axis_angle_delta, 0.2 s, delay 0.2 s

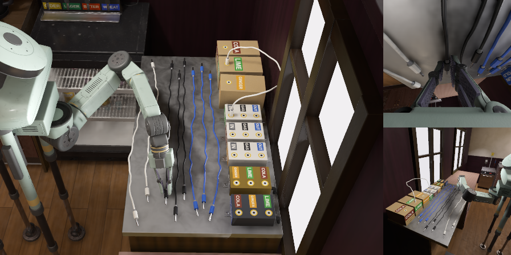R 636 -191 24, 14 -49 -86, 99 -1 16, 15. Base. Camera 693 -1164 1433, 2 67 -74, 100 0 3

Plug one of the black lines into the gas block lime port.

position: -0.1 -0.1 2.2; rotation: 0.77 -0.44 -0.45 5.1; gripper: 0.0
